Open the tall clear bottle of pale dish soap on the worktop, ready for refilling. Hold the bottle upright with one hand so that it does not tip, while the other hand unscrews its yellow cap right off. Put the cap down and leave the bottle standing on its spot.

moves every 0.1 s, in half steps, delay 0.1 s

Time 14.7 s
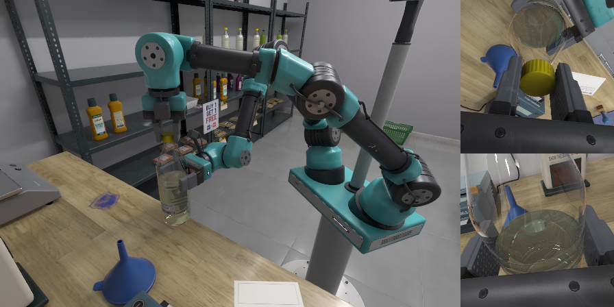C528 R462593382434500425425500566079 L464564384500600500597500523032

L500496500500420500500
L500494500500442500500
L500492500500470500500
L500490500
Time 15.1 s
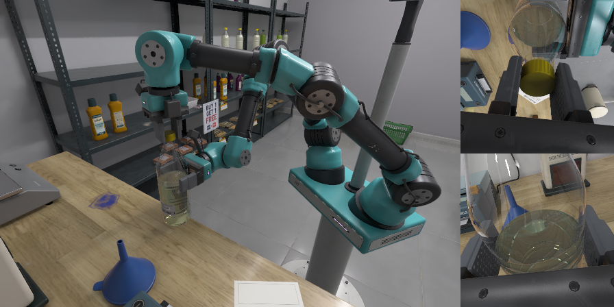C528 R462593382434500425425500566079 L464563384500600500578500562032

L500492500500498500500
hold
hold
L502492501
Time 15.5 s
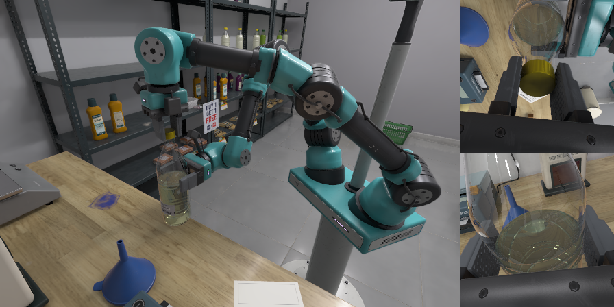C528 R462593382434500425425500566079 L464562384500600500577500564032

L503484499
L505482491
L511490483
R494496500 L522498466
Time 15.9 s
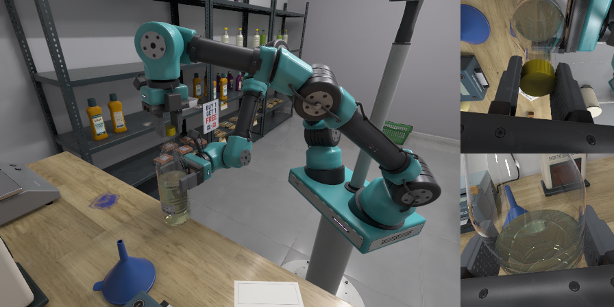C528 R462593382434500425425500566079 L465559382500600500577500564032

R483496500499502502500 L535508449
R470496501 L543526435
R459496501500504500500 L547546430
R452496501500504500500 L543570435
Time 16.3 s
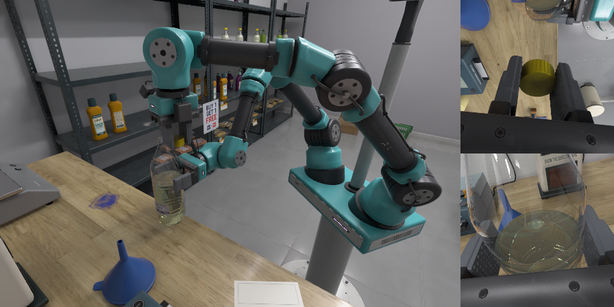C528 R457593382433500425425500567079 L472563371500600500577500564032

R448496501497504501500 L540590442
R445496502498504499500 L530606456
R451496500500504500500 L521612467
R448496501499506502500 L515622478
